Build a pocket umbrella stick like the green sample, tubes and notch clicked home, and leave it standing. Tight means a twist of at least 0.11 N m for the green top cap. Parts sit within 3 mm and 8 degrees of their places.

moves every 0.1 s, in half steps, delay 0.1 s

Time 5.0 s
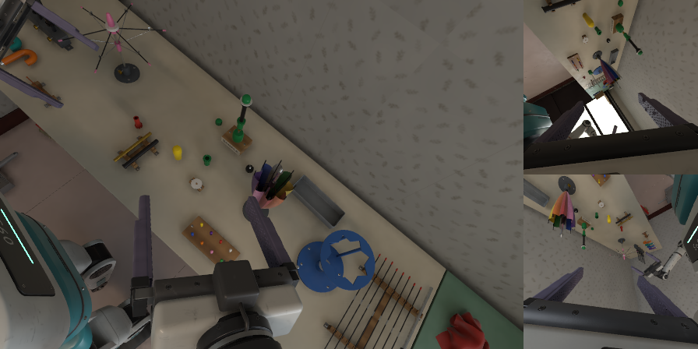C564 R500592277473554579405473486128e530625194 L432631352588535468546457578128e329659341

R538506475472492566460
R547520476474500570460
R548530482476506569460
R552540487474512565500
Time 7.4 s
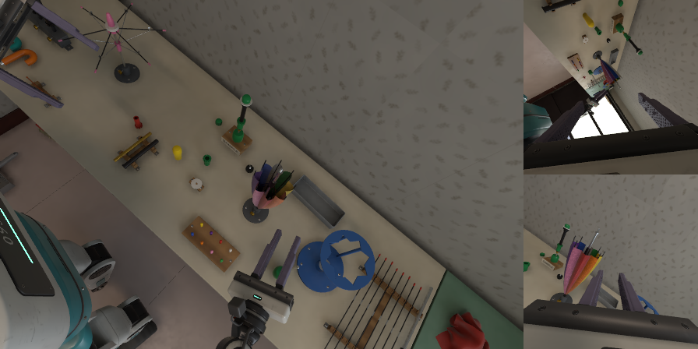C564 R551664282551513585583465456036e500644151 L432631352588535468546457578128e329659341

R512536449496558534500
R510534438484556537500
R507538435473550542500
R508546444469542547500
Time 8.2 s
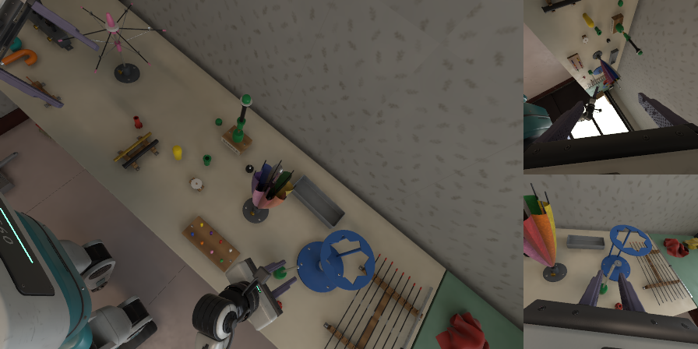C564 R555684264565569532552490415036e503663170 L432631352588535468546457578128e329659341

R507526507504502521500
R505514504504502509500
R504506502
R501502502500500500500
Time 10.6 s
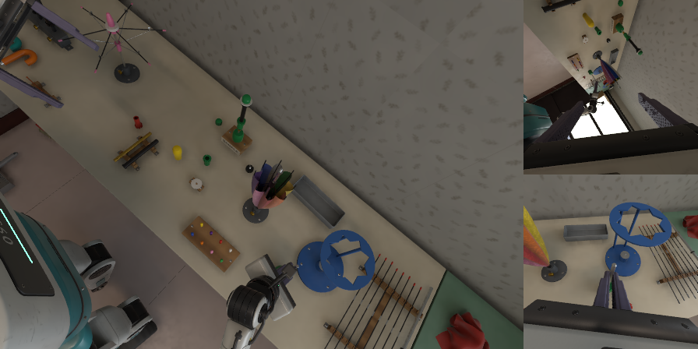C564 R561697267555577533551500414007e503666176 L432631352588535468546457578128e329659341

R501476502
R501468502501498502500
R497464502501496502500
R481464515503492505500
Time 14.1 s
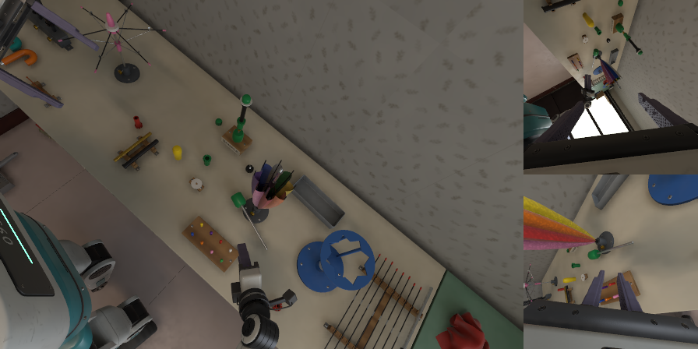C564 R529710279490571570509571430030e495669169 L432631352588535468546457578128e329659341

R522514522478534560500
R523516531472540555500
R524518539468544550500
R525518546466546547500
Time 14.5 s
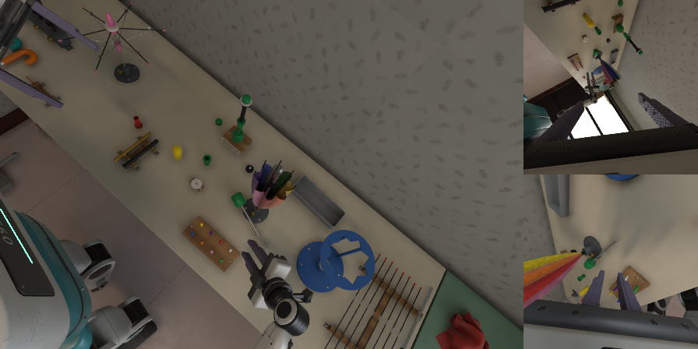C564 R534714284473573563460551424030e504670184 L432631352588535468546457578128e329659341

R525520548464546540500
R523520545466544532500
R519518540471540524500
R514512529479528516500
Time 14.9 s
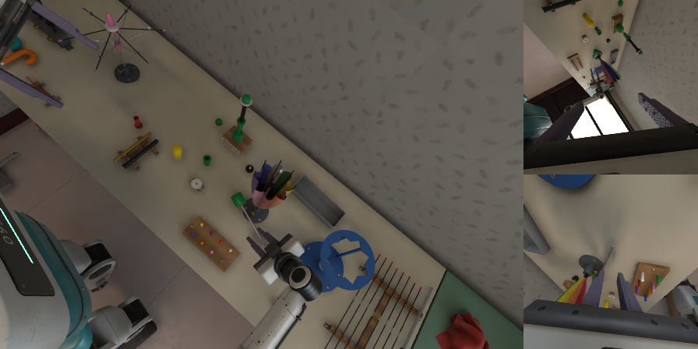C564 R539718294469579553425513436030e510669202 L432631352588535468546457578128e329659341

R509508518488516508500
R506504508495508503500
hold
hold
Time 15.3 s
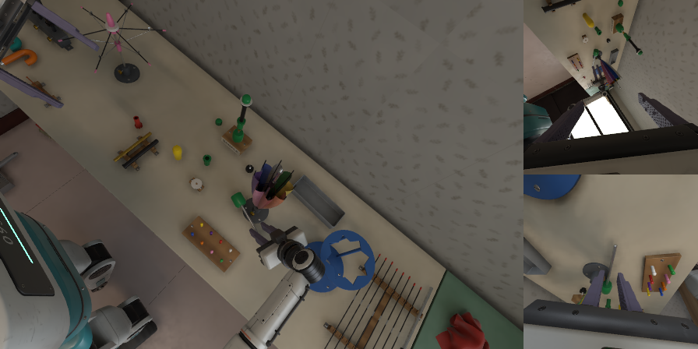C564 R541720299469582549415500447030e511667210 L432631352588535468546457578128e329659341

R499512506500502500500
R496524512500504500500
R492532517500504500500
R491534518500504500500
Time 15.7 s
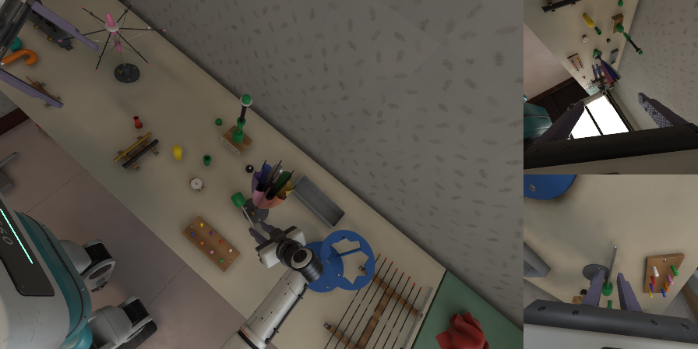C564 R541722300470582549414500448030e511668211 L432631352588535468546457578128e329659341

R492528517
R493520512
R499510506
hold
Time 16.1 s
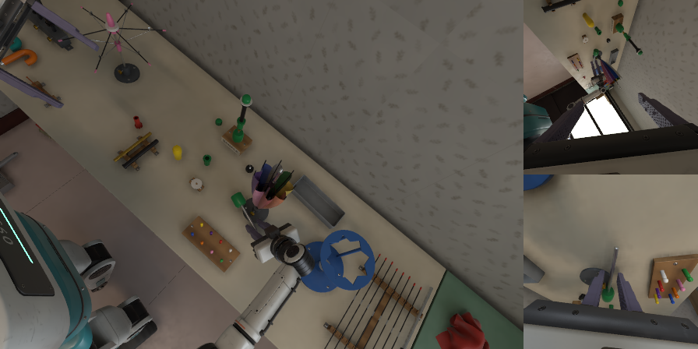C564 R539729303471582550414499450030e509669214 L432631352588535468546457578128e329659341

R500500500
R500500500500500500470
R500500500
hold
R498500501
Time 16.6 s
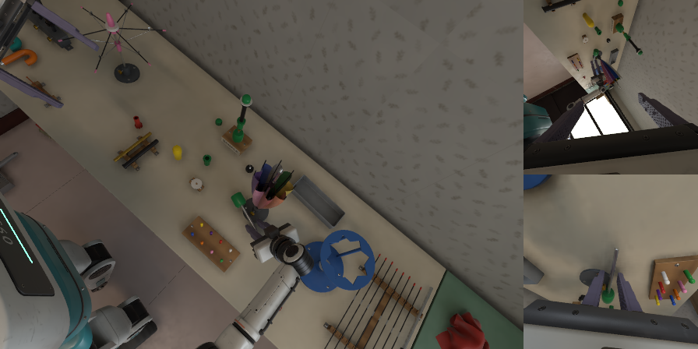C564 R539729303471582550413499450030e509669214 L432631352588535468546457578128e329659341

hold
hold
hold
hold
R500488500
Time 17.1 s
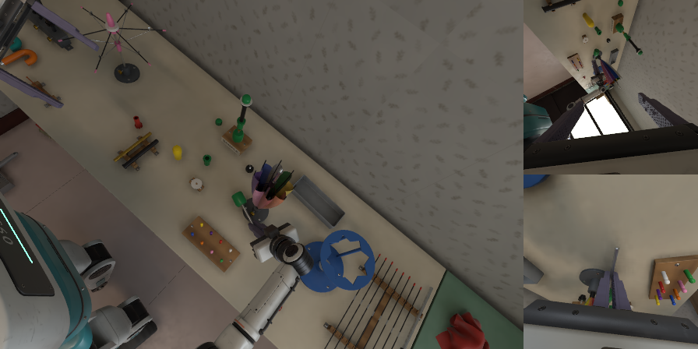C564 R539729304471582550414500450007e509669214 L432631352588535468546457578128e329659341

R500474500
R503468501502498496500
R502468499503496491500
R495468496507490481500
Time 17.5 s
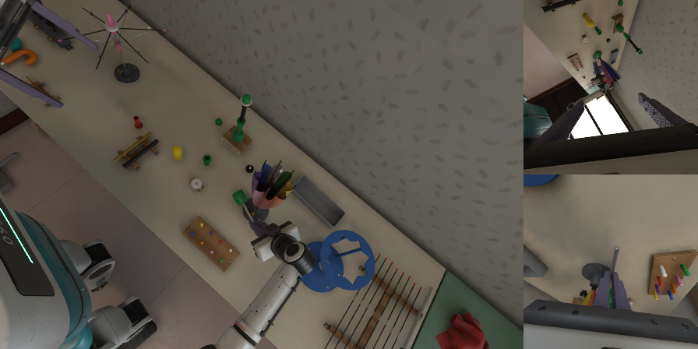C564 R540723303473583550414503449007e509669212 L432631352588535468546457578128e329659341

R488466496508482468500
R475458490509474456500
R458450487510470446500
R441448491505468442500
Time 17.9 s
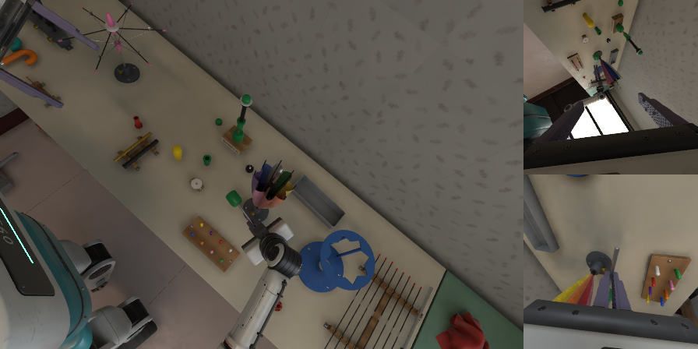C564 R534714301493585552431533436007e507671200 L432631352588535468546457578128e329659341

R432446502499468441500
R432450521492466441500
R438452536486466442500
R446456553482466444500
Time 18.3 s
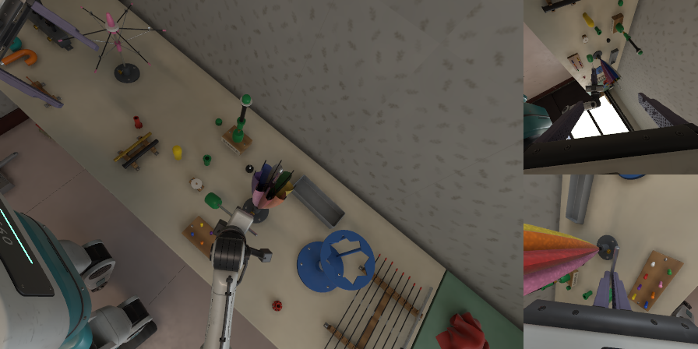C564 R521704304517585549464552422007e507671198 L432631352588535468546457578128e329659341

R451460564480466444500
R455466566478466445500e506480611
R458474566478466445500e501474607
R463484563478466445500e492474596
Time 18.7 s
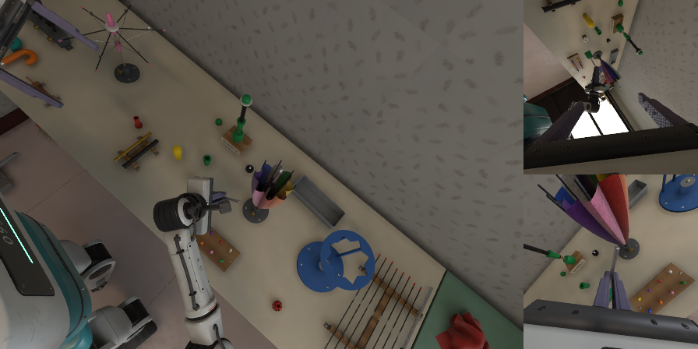C564 R511696317541580543508544410007e508669219 L432631352588535468546457578128e329659341

R467492558478466445500e486476584
R473502547479468447500e485478565
R479512533480470451500
R489516519482476462500
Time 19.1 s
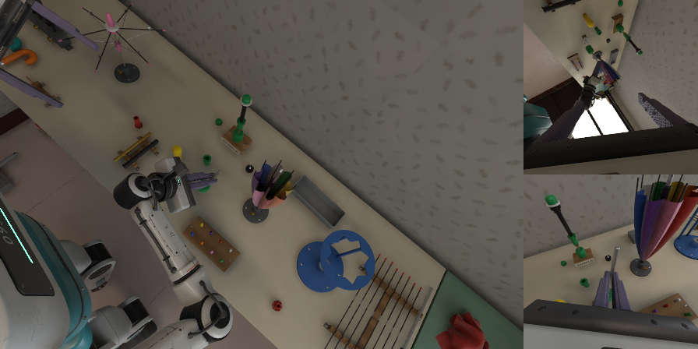C564 R504695329562565543544517412007e506663238 L432631352588535468546457578128e329659341

R497516509485484474500
R499518503491492487500
R498520501498496497500
R499514498
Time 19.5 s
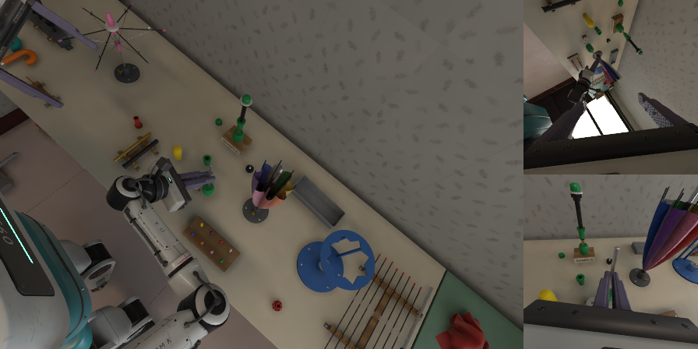C564 R503699331569558544554500416007e504662243 L432631352588535468546457578128e329659341

R499506498500500500500
hold
hold
R500500500
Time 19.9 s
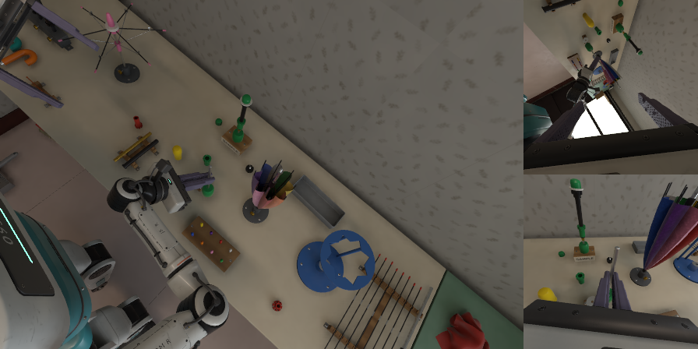C564 R503701331568558545555500416007e504663242 L432631352588535468546457578128e329659341

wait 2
R500504500
R500510500
R500514500
R500512500
hold
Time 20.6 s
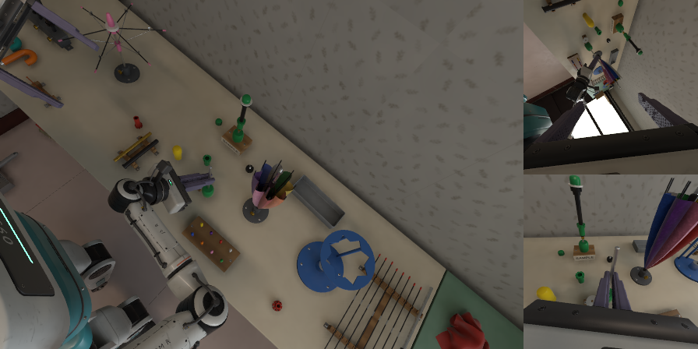C564 R503703331569558545554500416007e503664242 L432631352588535468546457578128e329659341

R500502500500500500535
hold
hold
hold
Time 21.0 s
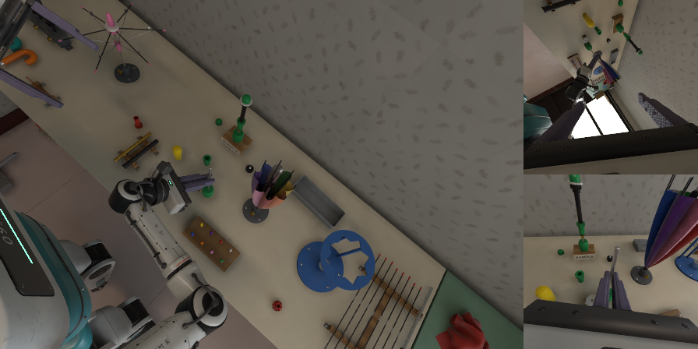C564 R503703331569557545554500416015e503664241 L432631352588535468546457578128e329659341

hold
hold
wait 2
R489492495 L505498504496504501500
R480484487e499496506 L512494511489508502500
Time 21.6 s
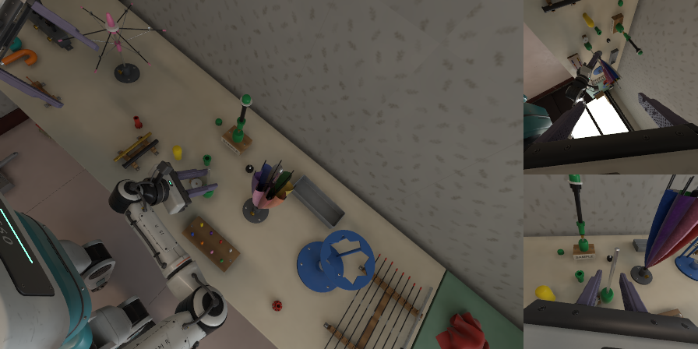C564 R503704331569558545554500416042e503664241 L432631352588535468546457578128e329659341

R470478479e497498507 L524492525478512503500
R466476477e496502505 L534496537464512507500
R469482482496496505500 L543508551449504514500
R480488487492488510500 L549520559439494521500
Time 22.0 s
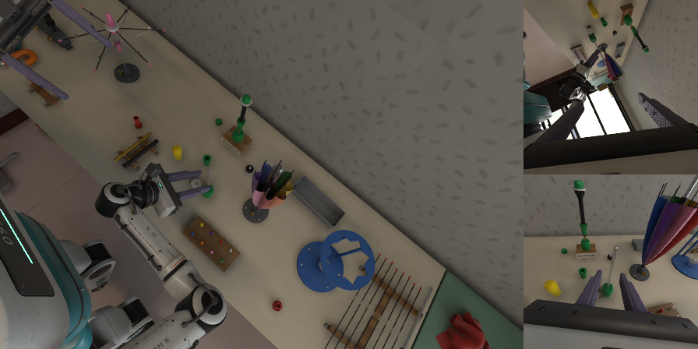C564 R497699327568558545555500416042e503664242 L437630357584531455553472580128e331650350

R490486485488478515500 L550532561438482526500
R498480482484466523518 L548542557441474530460
R512474478485454529500 L544548552442470531460
R524470475488444529500e583442390 L543550551442468531460
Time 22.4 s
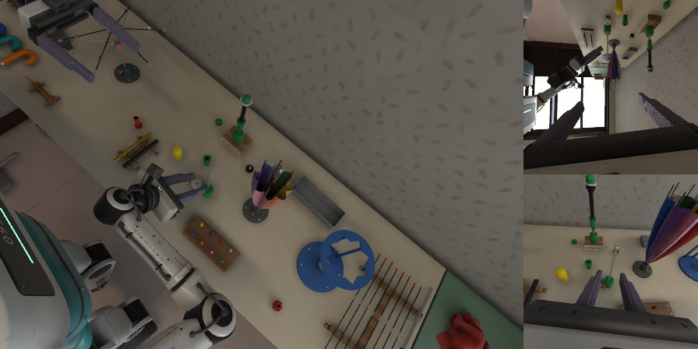C564 R494696323553569549568501427042e509661236 L447636370583525451545521587128e334639359

R523472470497436524500 L539550548443464530500
R518476469508432516500 L534552544445462529460
R511482466521434503500 L532552541447458525460
R507488467529440490500 L532552541448456523460
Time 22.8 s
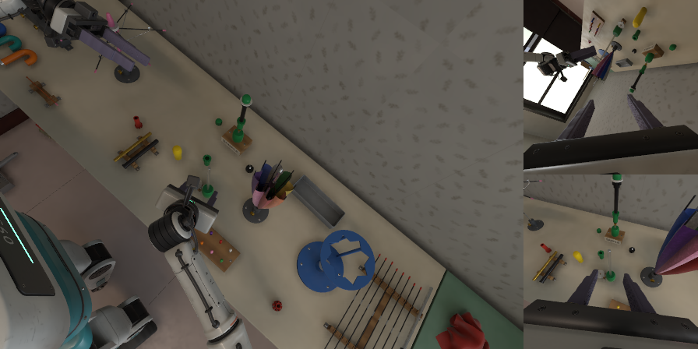C564 R499689316509575566595513471060e525647200 L457649381590526464509569572058e336637361

R505496471531452482500 L528554539448454520477
R502498474530464480500 L525552538448452515500
R501500483523476485500 L522550536449450510500
R501502490515486490500 L518546534451446506500
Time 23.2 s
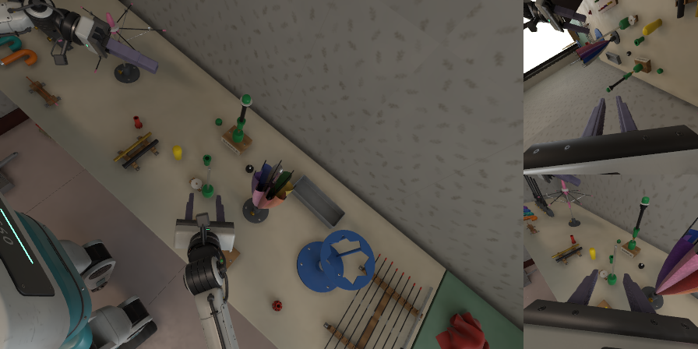C564 R500688310494560580600505504060e523642184 L462659389595528483481589542025e335636361

L515542531456442503500
R499500498 L512540526460442498500
L505530518467448493500
L498522516475454490500
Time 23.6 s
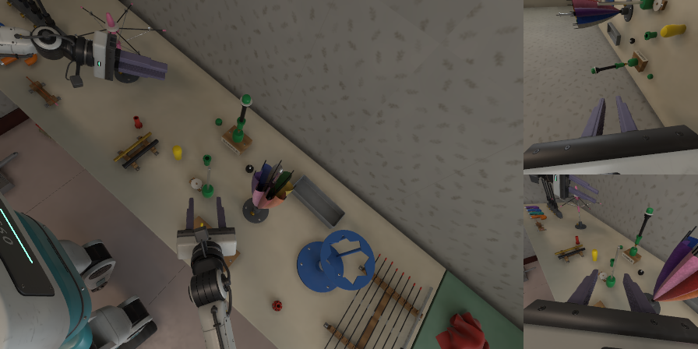C564 R500688309492555583599500510060e522641180 L466670396594528517472596494025e334629362

L492520513478454488500
L484526508476448485500e511520502
L475530502472442483500
L465532494467440483500
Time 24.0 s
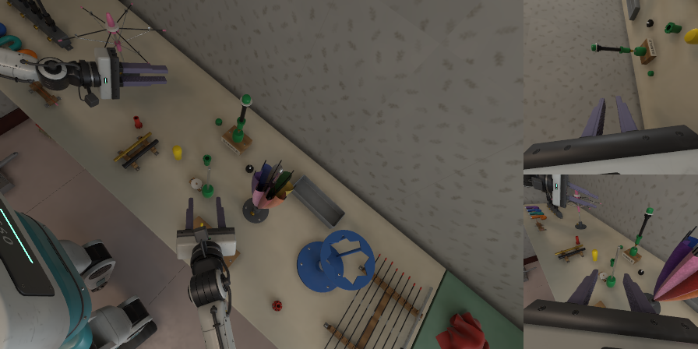C564 R500688309492555583599500510060e522641180 L464675397585525546490594468025e336633362

L452540489461444485500
L444546484453450490500
L441552484444456499500
L443556480438462505500
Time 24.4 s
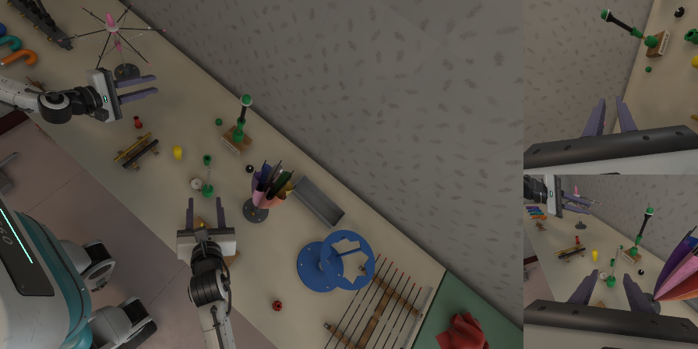C564 R500688309492555583599500510060e522641180 L454683395567534566515581444025e338640361

L448556477438464508500
L452556474437466510500
L456556469435466514500
L460554464437466518500
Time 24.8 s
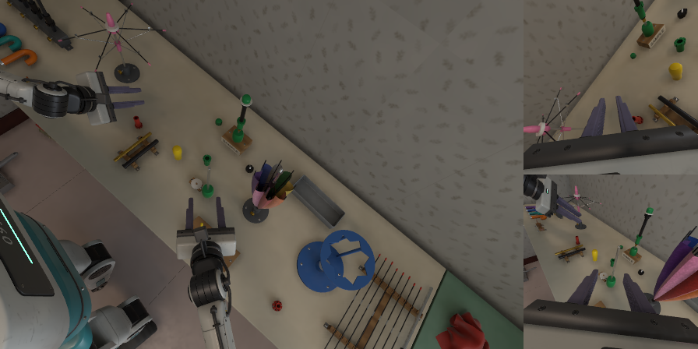C564 R500688309492555583599500510060e522641180 L443695390546567558531549419025e338638362

L466552456439464521500
L471550449441462523500
L478548445443462526500
L486546439445462529500e569546507
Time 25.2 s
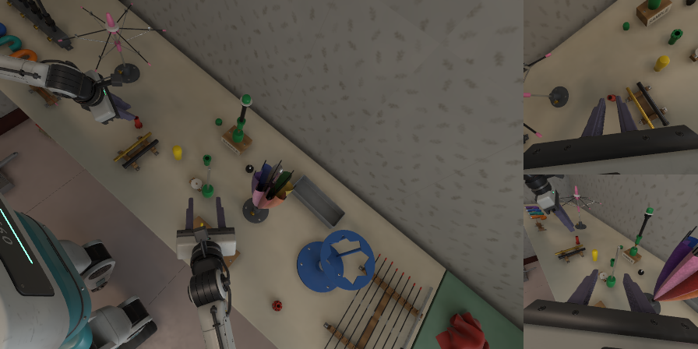C564 R500688309492555583599500510060e522641180 L435707381522593530550516415025e345643364

L495542434451462530500
L501534437461466528500
L505526446471472524500
L505516463482482517500
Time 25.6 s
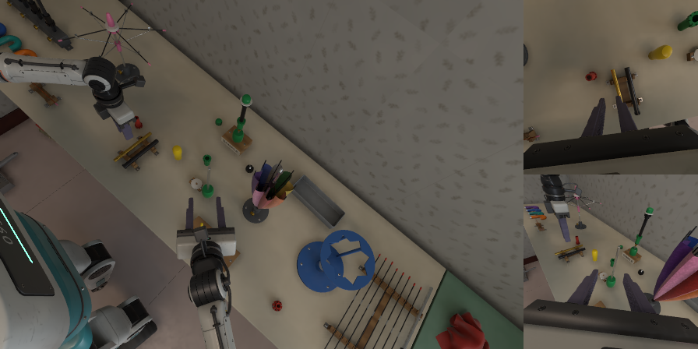C564 R500688309492555583599500510060e522641180 L434715367497600496571499430025e361653364

L503510479492490510500
L501506490496496505500
hold
hold
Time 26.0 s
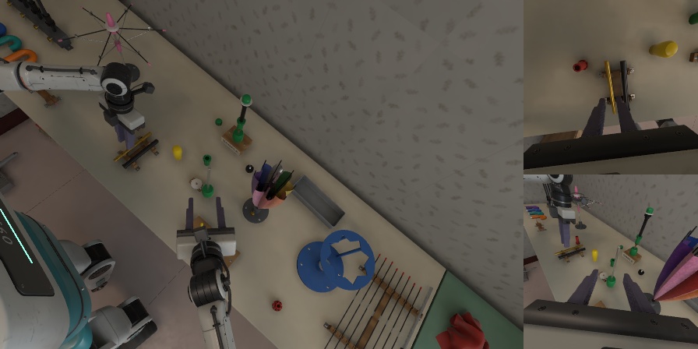C564 R500688309492555583599500510060e522641180 L434718361489598486578500437025e367656363

hold
hold
L502512499
L503526501
L502536499
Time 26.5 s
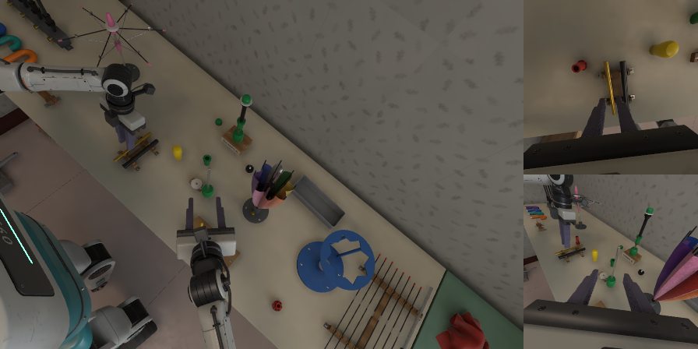C564 R500688309492555583599500510060e522641180 L435720361489598486577500437025e367657363

L502540499
L501532497
L501522497
L499512498
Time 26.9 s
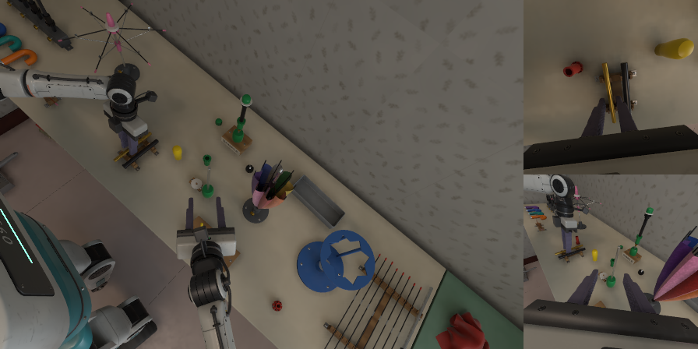C564 R500688309492555583599500510060e522641180 L435727361489598486577500437025e368659361

hold
hold
L500500500502500499475
hold
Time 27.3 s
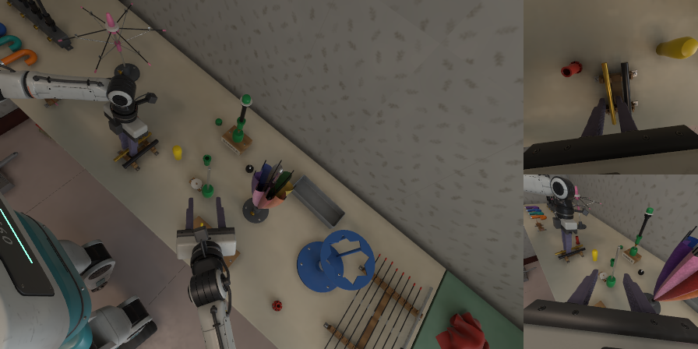C564 R500688309492555583599500510060e522641180 L435728361489598487577500437025e368660361

hold
hold
hold
hold
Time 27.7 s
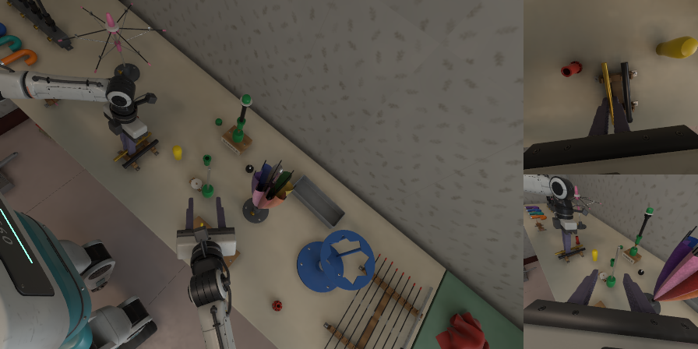C564 R500688309492555583599500510060e522641180 L435728361489599487577500437010e367660361

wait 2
L500486500
L500472500
L503464501501500497500
L506460498503500491500
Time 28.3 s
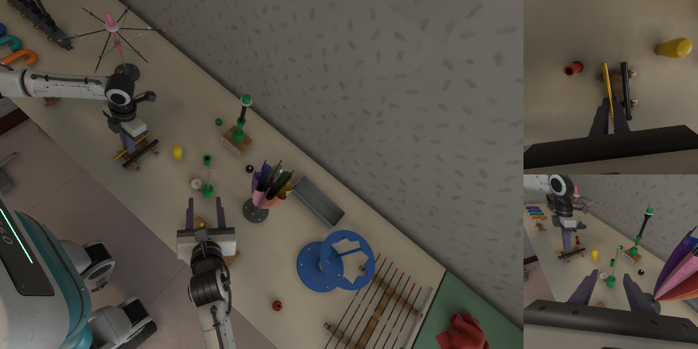C564 R500688309492555583599500510060e522641180 L435725361489599487577500437010e367659362

L520450494509500482500
L537438487517500475500
L559426477525498469500
L581416466529498464500
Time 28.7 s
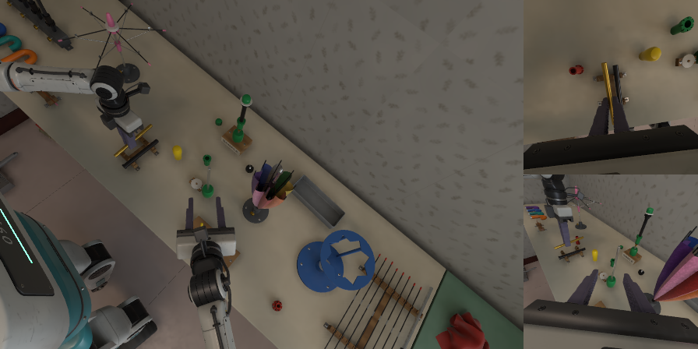C564 R500688309492555583599500510060e522641180 L439714359502600495577495436010e363656363

L592414458531502463500
L594416457535504462500
L597416458539508462500
L598414456543512457500
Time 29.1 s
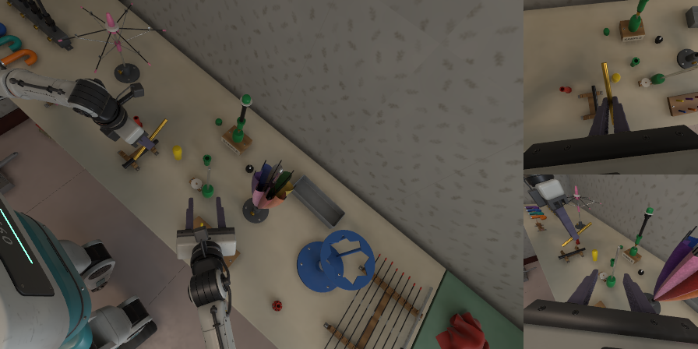C564 R500688309492555583599500510060e522641180 L458696351530594519575490434010e372658363

L598412456547516455500
L598408456547518455500e570504490
L600404455543522452500e559496492
L598406456540526452500e541496492
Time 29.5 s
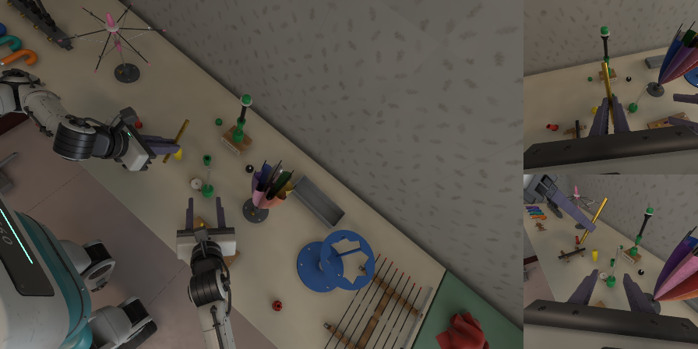C564 R500688309492555583599500510060e522641180 L480676341560568542563492423010e389661360

L587418461537528454500e518496498
L574436467532526457500e499494506
L552466477524524467500e478498507
L530494487517520479500e465502509
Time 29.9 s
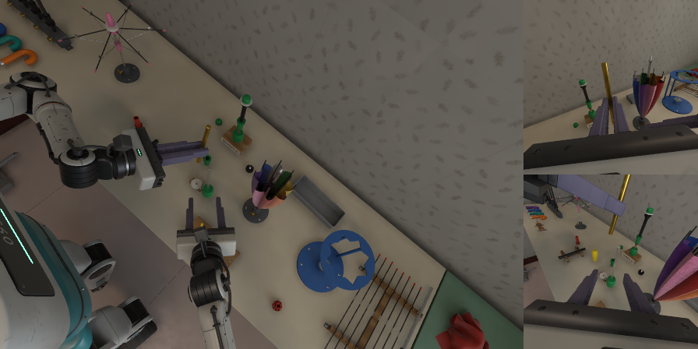C564 R500688309492555583599500510060e522641180 L501657331587527541543497410010e394660359

L512514497509512489500e467506505
L503526501504504495500e478508500
L499526503
L500524500500500500500
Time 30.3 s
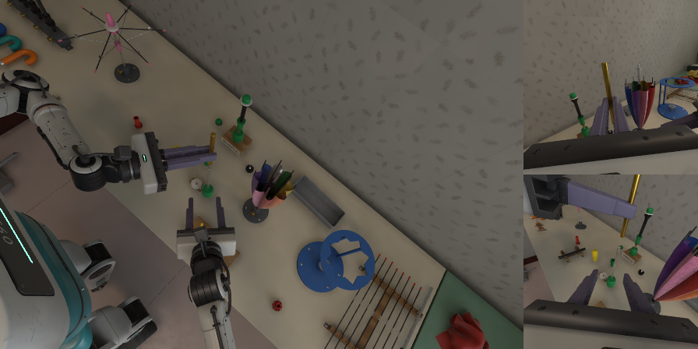C564 R500688309492555583599500510060e522641180 L503660330592517536536500407010e389661359

L500516500
hold
hold
hold
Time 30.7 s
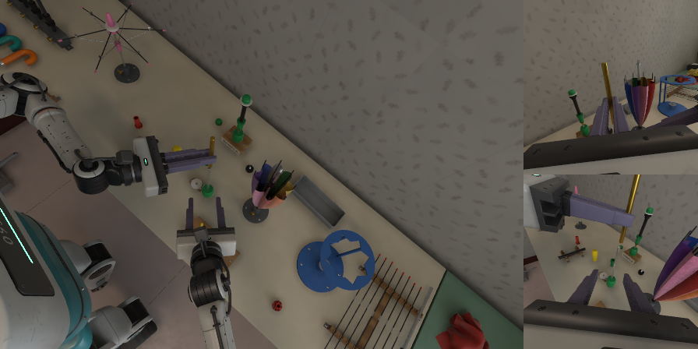C564 R500688309492555583599500510060e522641180 L503663330592517535536500407010e389662359

L498506501
L496514501
L497518499
L500516500
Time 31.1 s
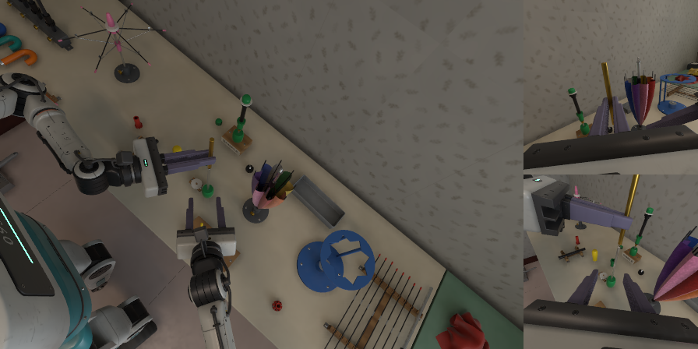C564 R500688309492555583599500510060e522641180 L503665330592517535536500407010e388663359

L500514500
L499512498
L500508500
L500504500
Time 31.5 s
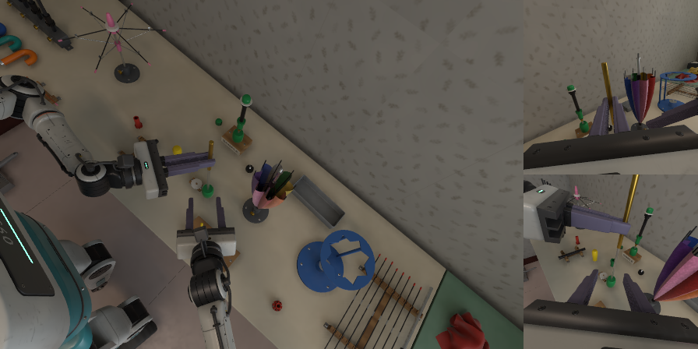C564 R500688309492555583599500510060e522641180 L503668330592517536536500407010e387664358

hold
hold
L500512500
L500528500
L500550500e488510493
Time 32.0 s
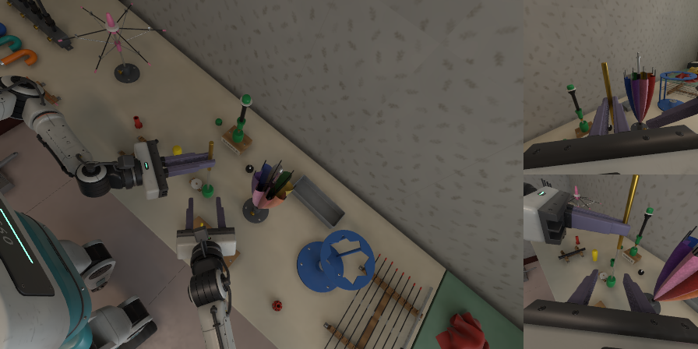C564 R500688309492555583599500510060e522641180 L503669330592517536536500407010e386664357

L500566500e486512490
L498574501e485518484
L500574500e486520483
L500576500e491520482
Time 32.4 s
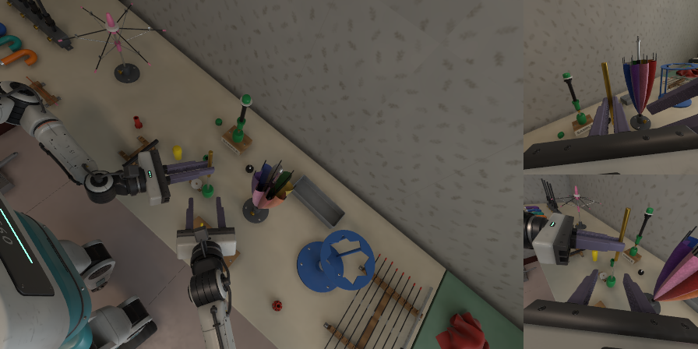C564 R500688309492555583599500510060e522641180 L503682330592517536536500407010e383668355

L500574500e492520481
L500566500e496516483
L499554498
L499544498498500504500
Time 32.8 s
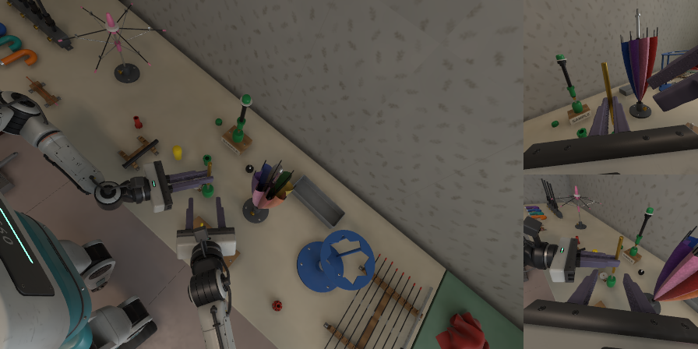C564 R500688309492555583599500510060e522641180 L503698330592517536536500407010e382672351

L500534500
L498532501497500507500
L498540501497500509500
L498542501
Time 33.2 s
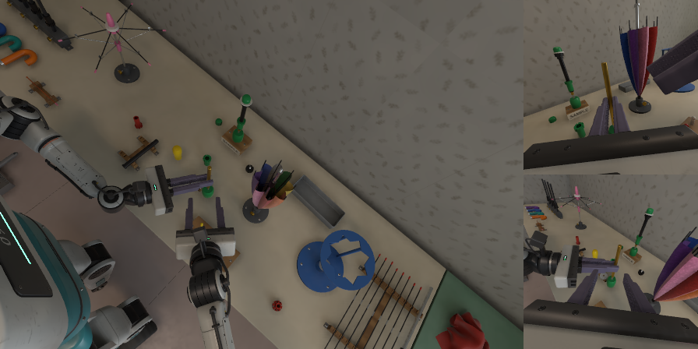C564 R499688309492555583599500510060e522641180 L503703330592517535536500407010e382673349

hold
L497534502497500509500
L497526502497500507526
L497518502
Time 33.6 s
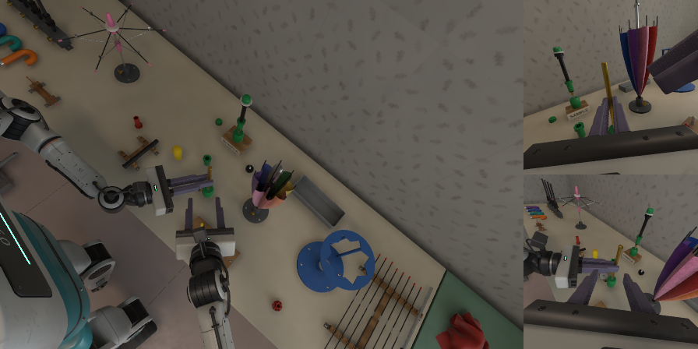C564 R499688309492555583599500510060e522641180 L503703330592516536536500407010e382674348

L498510501499500506500
hold
L501496502
hold
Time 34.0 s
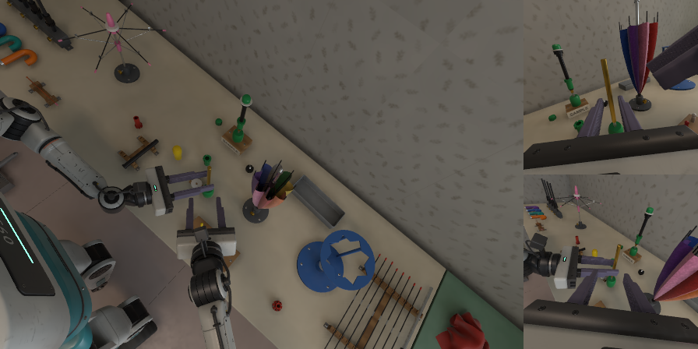C564 R500688309492555583599500510060e522641180 L503704330592517536536500407036e381674348

hold
hold
hold
L487498494e494496506
